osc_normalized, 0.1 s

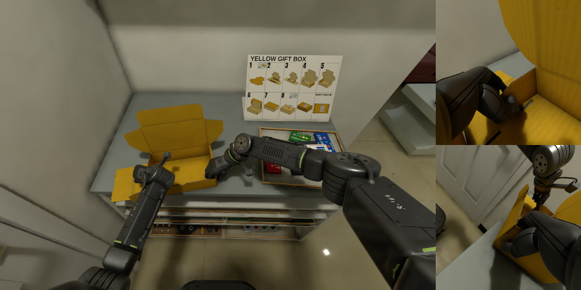R 494 7 795, -2 5 -100, -19 98 5, 3, tips 13 35 104, 17 51 104, 4 51 104, -11 51 101, -24 52 92. L 531 270 791, 47 1 -88, -16 -98 -9, 0, tips 19 -31 90, 16 -42 91, 6 -38 53, -9 -36 47, -18 -35 42. Base. Camera 129 0 1456, 63 0 -78, 0 -100 0

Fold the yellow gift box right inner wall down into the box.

[0.002, -0.010, -0.015, 0.010, -0.001, 0.006, 1.00, 0.000, 0.000, 0.000, 0.000, 0.000, 0.000, 0.000, 0.000, 0.000, 0.000, 0.000, 0.000, 0.000, 0.000, 0.000, 0.004, -0.018, 0.002, 0.000, 0.000, 0.000, 0.99, 0.000, 0.000, 0.000, 0.000, 0.000, 0.000, 0.000, 0.000, 0.000, 0.000, 0.000, 0.000, 0.000, 0.000, 0.000, 0.000, 0.000, 0.000]
